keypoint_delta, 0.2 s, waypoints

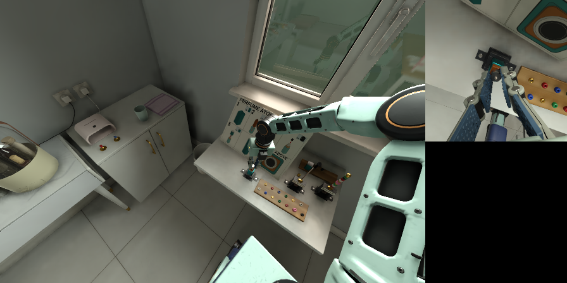R 204 689 401, 0 100 0, 100 0 2, 17. Base. Camera 798, 0 78 62, 100 0 0

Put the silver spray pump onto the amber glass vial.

R499504499518500499484500499
